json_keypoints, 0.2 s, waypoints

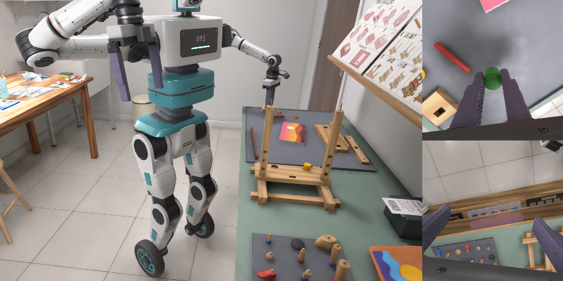R 313 -394 1149, 14 3 -99, -26 97 0, 128. L 162 547 830, 1 0 -100, 11 -99 0, 26. Base. Camera 961 -850 1379, -59 68 -44, 74 67 3
{"right": {"points": [296.6, -397.9, 1267.9, 332.1, -465.3, 1149.3, 293.9, -322.3, 1148.9]}, "left": {"points": [161.4, 546.8, 949.6, 164.6, 524.1, 829.6, 159.7, 569.5, 829.6]}, "base": [0.0, 0.0, 0.000]}

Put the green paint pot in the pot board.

{"right": {"points": [296.9, -398.3, 1267.8, 332.4, -465.6, 1149.1, 294.1, -322.7, 1148.8]}, "left": {"points": [183.1, 516.3, 971.5, 187.4, 496.9, 851.5, 178.3, 536.6, 851.6]}, "base": [0.0, -0.1, 0.000]}
